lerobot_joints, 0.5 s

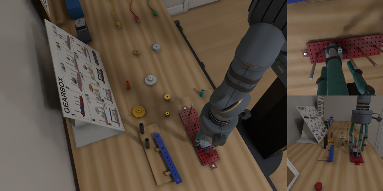R joints 42 -77 43 131 -4 7 -2, 405 51 64, 0 -1 -100, 60 -80 0, 60. Torso joints 824. Base. Camera 666 251 868, -12 -48 -87, -95 32 -5
{"j1.pos": 42.4, "j2.pos": -77.0, "j3.pos": 42.8, "j4.pos": 131.4, "j5.pos": -4.3, "j6.pos": 7.2, "j7.pos": -1.6, "grip.pos": 47, "t1.pos": 824.1, "forward.pos": 0.0, "left.pos": 0.0, "turn_left.pos": 0.0}

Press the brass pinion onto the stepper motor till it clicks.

{"j1.pos": 41.3, "j2.pos": -70.7, "j3.pos": 27.7, "j4.pos": 132.3, "j5.pos": -6.7, "j6.pos": 24.0, "j7.pos": -12.8, "grip.pos": 44, "t1.pos": 824.1, "forward.pos": 0.0, "left.pos": -0.1, "turn_left.pos": 0.0}
